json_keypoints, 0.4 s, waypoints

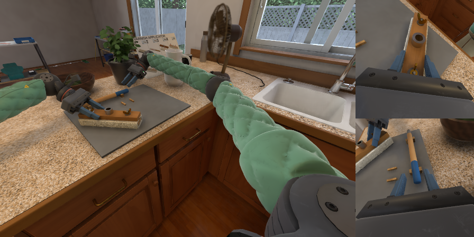R 991 -264 71, -19 83 -53, 98 21 -1, 46. L 765 -73 60, -51 -64 -58, -78 62 0, 48. Base. Camera 140 -51 408, 68 -46 -57, -55 -83 1
{"right": {"points": [1013.6, -362.9, 135.0, 958.8, -270.8, 71.8, 1023.5, -256.5, 71.1]}, "left": {"points": [825.9, 4.3, 129.3, 738.6, -51.6, 60.0, 791.8, -93.5, 60.0]}, "base": [0.0, 0.0, 0.000]}

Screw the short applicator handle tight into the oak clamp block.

{"right": {"points": [1010.2, -343.4, 103.1, 954.7, -251.9, 39.4, 1019.3, -236.7, 39.7]}, "left": {"points": [825.9, 4.4, 129.6, 742.5, -54.7, 60.5, 787.7, -90.4, 60.4]}, "base": [0.0, 0.0, 0.001]}
